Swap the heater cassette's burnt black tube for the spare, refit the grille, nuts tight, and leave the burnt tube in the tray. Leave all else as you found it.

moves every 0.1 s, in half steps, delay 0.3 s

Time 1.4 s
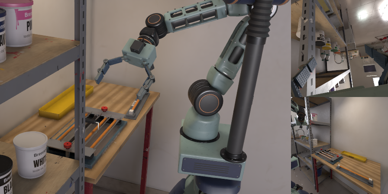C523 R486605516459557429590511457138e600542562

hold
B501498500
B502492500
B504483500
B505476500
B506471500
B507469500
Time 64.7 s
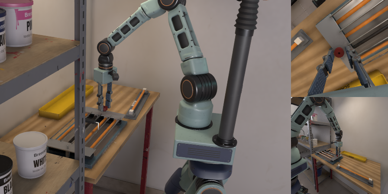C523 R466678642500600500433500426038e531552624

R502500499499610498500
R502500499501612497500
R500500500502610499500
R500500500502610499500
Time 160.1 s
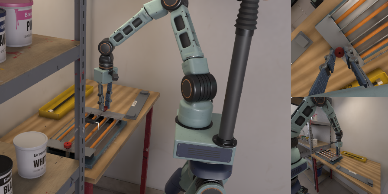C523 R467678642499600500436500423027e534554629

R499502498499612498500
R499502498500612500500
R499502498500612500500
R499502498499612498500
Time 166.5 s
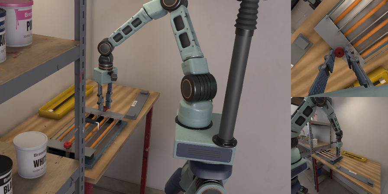C523 R467679642500600500435500424029e534554629

R499500498500612500500
R499500498500610500500
R499500498500610500500
R499500498500612500500
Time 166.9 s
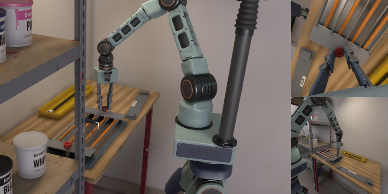C523 R467679642500600500407500464028e531552625

R499502498500612500500
R499502498500610500500
R499502498500610500500
R499502498500610500500
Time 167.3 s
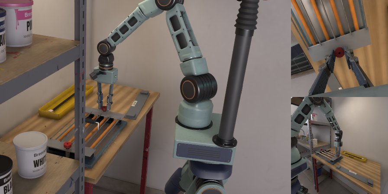C523 R467679642500600500411500546028e527550618

R499502498499612498500
R499502498499612498500e486500483
R499502498500610500500
R500502500500610500500
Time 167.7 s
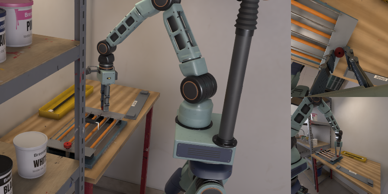C523 R467679642500600500473500596028e524549612

R500502500500610500500
R500502500500610500500
R500502500500612500500
R500502500500612500500
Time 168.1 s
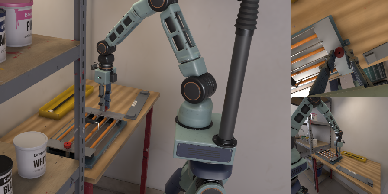C523 R466679642500600500554500584028e521549608

R500502500502610499500
R500502500502612499500
R501502502502612499500
R503502501500612500500
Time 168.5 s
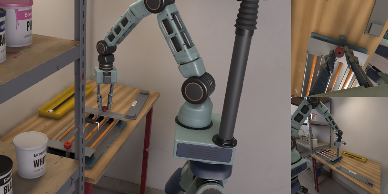C523 R466679642500600500599500517028e517549602

R503502501500610500500
R503502501501612497500
R503502501501610497500
R503502501501610497500e483508478
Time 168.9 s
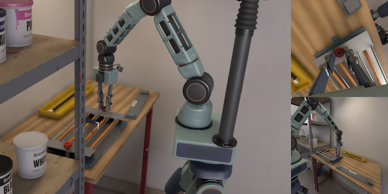C523 R466679642499600500578501438028e513550597

R503502501501604497500
R503502501500566500500
R503502501500522500500
hold
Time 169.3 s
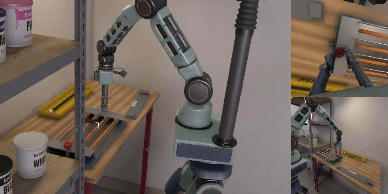C523 R466679642499600500507500400028e509552591

hold
R503502501499506498510
R503502501499504498500
R502502499500460500500
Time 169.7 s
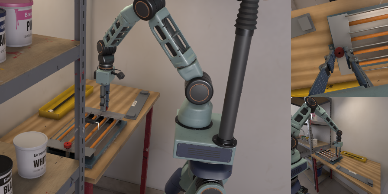C523 R466679642499600500477500403028e508552589

R499500498500414500500
R500498500500392500500
R498500501500388500500
R500500500500390500500
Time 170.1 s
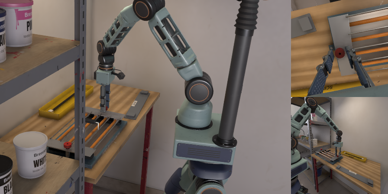C523 R466679642500600500486500401039e508552590

R500500500500390500500
R500500500498390501500
R500500500498390501500
R500498500500388500500
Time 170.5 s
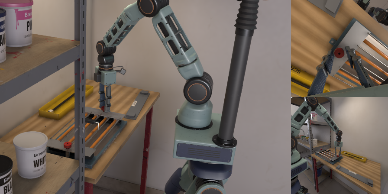C523 R466679642500600500563500422039e512550595

R500500500500390500500
R500500500500388500500
R500500500497390499500
R500500500497392499500
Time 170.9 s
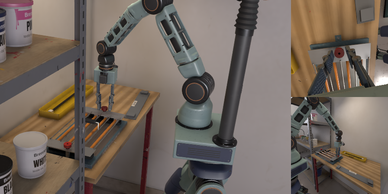C523 R466679642500600500600500494039e516549601

R500500500500388500500
R500500500501390502500
R499500498500388500500
R500500500500390500500
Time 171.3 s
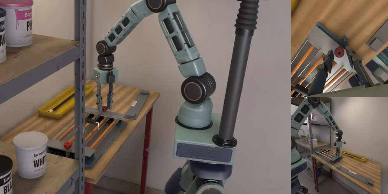C523 R466679642500600500571500570039e519549606

R500500500498390501500
R500500500500390500500
R500500500500388500500
R500500500500390500500
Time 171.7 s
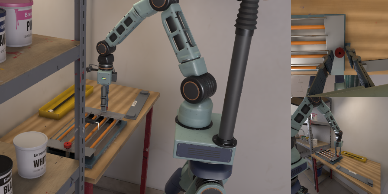C523 R466679642500600500495500600039e523549611

R498500501500390500500
R498500501500390500500e520508535
R500500500500388500500
R501500502498388501500
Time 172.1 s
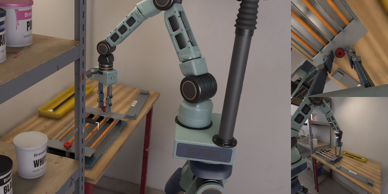C523 R466679642500600500422500563039e526550617

R499500498498390501500
R500500500500390500500
R500500500500396500461
R500500500500430500500
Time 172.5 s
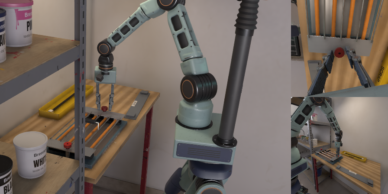C523 R466679642500600500401500485039e530552624

hold
R500500500500534500500
R499500498500586500500
R499500498500608500500
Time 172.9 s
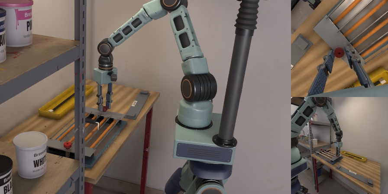C523 R466679642500600500435500424031e534554629

R499500498500612500500
R499500498500610500500
R499500498500610500500
R499500498500610500500
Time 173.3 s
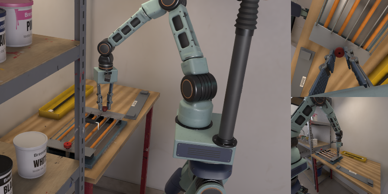C523 R467679642500600500407500464028e531552625

R499502498500612500500
R499502498500610500500
R499502498499612498500
R499502498499612498500
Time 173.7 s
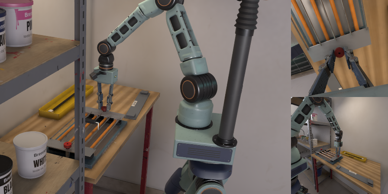C523 R467679642500600500411500546028e528550619

R499502498499610498500
R499502498500610500500
R500502500500612500500
R500502500499610498500
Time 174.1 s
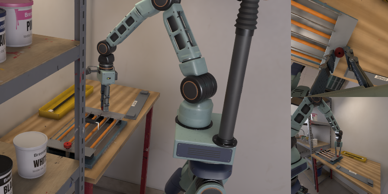C523 R467679642500600500474500597028e524549613

R500502500499610498500
R500502500502610499500e487502482
R500502500502610499500
R500502500500610500500
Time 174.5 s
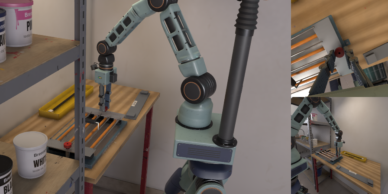C523 R466679642500600500554500584028e520549607

R500502500500612500500
R500502500501610497500
R500502500501610497500
R503502501502612499500
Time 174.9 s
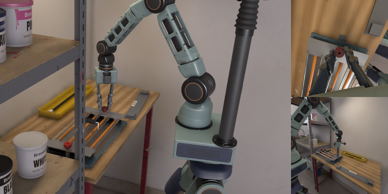C523 R466679642499600500599501516028e517549603

R503502501500610500500
R503502501500610500500
R503502501501612497500
R503502501501610497500
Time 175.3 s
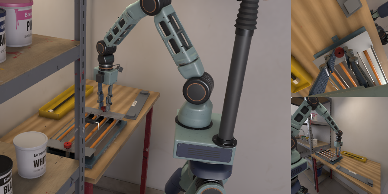C523 R466679642500600500578500438028e513550597

R503502501502604499500
R503502501502564499500
R503502501500522500500
hold
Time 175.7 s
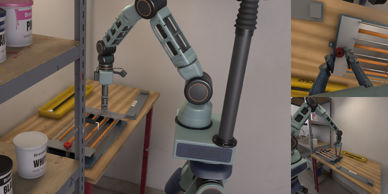C523 R466679642500600500506500400028e509552591

hold
R503502501501506497510
R503502501501504497500
R502502499500462500500
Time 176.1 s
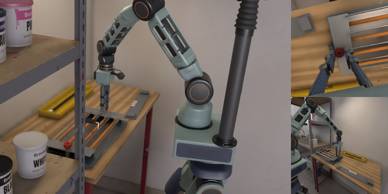C523 R466679642499600500477500403028e508553589

R500500500498414501500
R500498500500392500500
R498500501500390500500
R499500498498390501500
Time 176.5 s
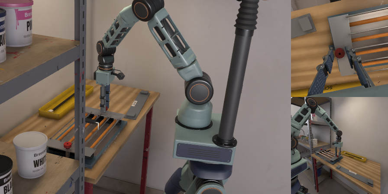C523 R466679642500600500486500401038e508553589

R498500501498388501500
R500500500500390500500
R500500500500388500500
R500498500498388501500
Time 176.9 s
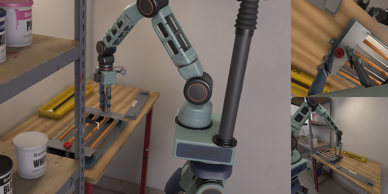C523 R466679642500600500563500422038e512551595

R500498500498390501500
R500500500500388500500
R500502500500390500500
R500500500500390500500
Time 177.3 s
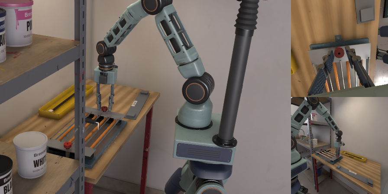C523 R466679642500600500600500494038e516550601

R500500500500388500500
R499500498498390501500
R500500500497390499500e519502533
R500500500500390500500
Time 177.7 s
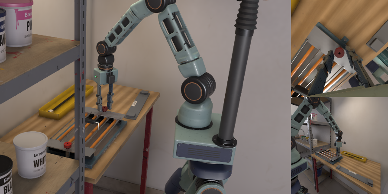C523 R466679642500600501571500571038e519549606

R500500500500390500500
R499500498500390500500
R498500501500390500500
R500500500500388500500
